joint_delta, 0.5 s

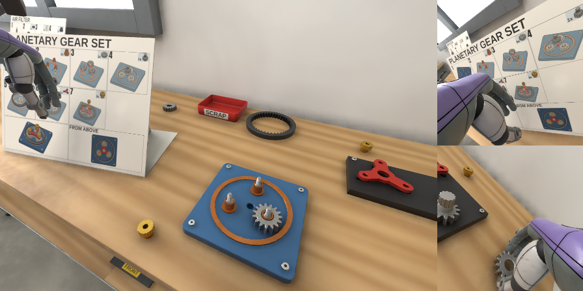R joints 115 63 -73 76 86 -60 -5, 640 -385 16, 0 0 -100, 96 27 0, 42, tips 15 18 124, 24 75 125, 6 74 125, -10 40 62. L joints 146 99 -72 124 73 -108 58, 370 474 173, -1 0 -100, -71 -71 0, 28, tips 15 -25 125, 24 -68 126, 6 -68 125, -10 -40 66. Torso joints 277. Base. Head 26 36. Camera 203 38 333, 72 35 -59, 44 -90 0

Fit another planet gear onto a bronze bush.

R570498490514513440513485t501511499i500493499m500494499r500501495 L500500500500500500500499t500501500i500500500m500501500r500500500 B500500500
